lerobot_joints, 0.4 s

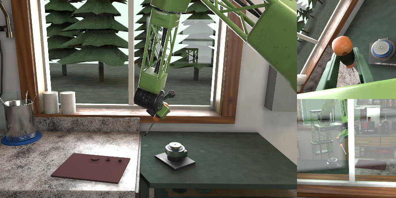R joints 2 50 113 -122 51 17, 931 -188 256, 56 -68 -48, -81 -32 -49, 33. Torso joints 884. Base. Camera 69 490 581, 79 -56 -24, -57 -82 1
{"j1.pos": 1.9, "j2.pos": 49.6, "j3.pos": 113.1, "j4.pos": -121.8, "j5.pos": 51.1, "j6.pos": 17.5, "grip.pos": 32, "t1.pos": 884.5, "forward.pos": 0.0, "left.pos": 0.0, "turn_left.pos": 0.0}

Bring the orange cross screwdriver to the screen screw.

{"j1.pos": 7.6, "j2.pos": 46.2, "j3.pos": 117.3, "j4.pos": -138.1, "j5.pos": 47.8, "j6.pos": -1.0, "grip.pos": 0, "t1.pos": 884.5, "forward.pos": 0.1, "left.pos": 0.1, "turn_left.pos": 0.0}
